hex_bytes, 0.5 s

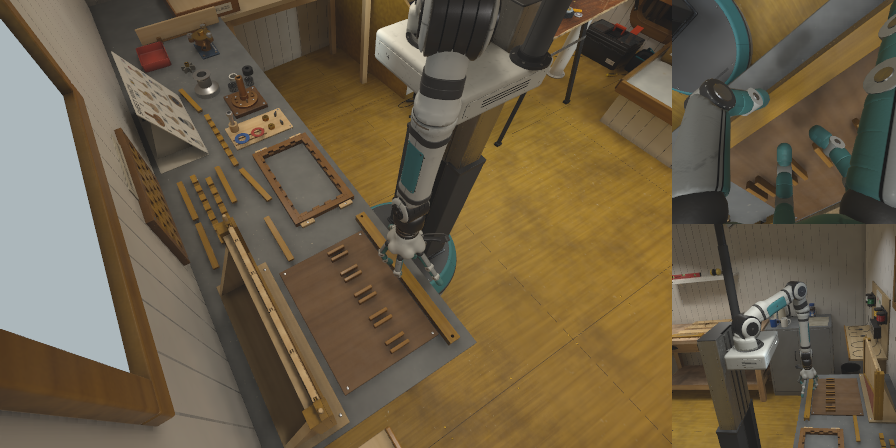R 172 920 455, 6 99 -9, -86 1 -50, 57, tips 0 -37 146, 112 -37 130, 22 29 146, -21 30 146, -113 -37 129. Base. Camera 993, -2 84 54, 100 3 0

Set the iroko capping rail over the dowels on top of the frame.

7EE7DF8817FE7EF80BA34800800800800800800800800800800800800800800800800800800
